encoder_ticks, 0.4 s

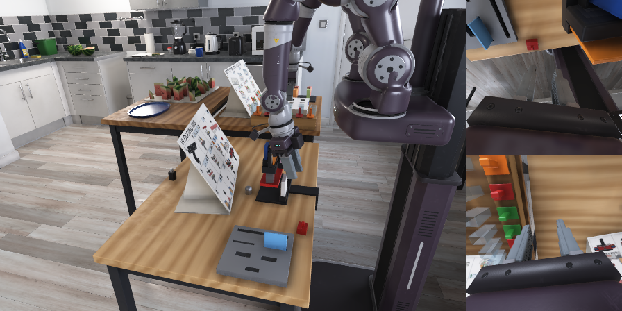R joints 41 18 40 95 1 27 -50, 333 -422 241, 1 1 -100, -14 99 1, 43. L joints 3 18 47 112 1 19 157, 251 195 186, -29 -2 -96, -31 -94 11, 30. Torso joints 801. Base. Camera 205 971 607, 26 -86 -43, -96 -27 -3
2513,2255,2502,3125,2062,2358,1477,43,2077,2257,2586,3321,2061,2269,3835,30,801,0,0,2048

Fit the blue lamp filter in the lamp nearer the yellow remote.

2514,2254,2502,3126,2061,2357,1477,43,2369,2333,2620,3232,2003,2126,3809,30,801,0,0,2048
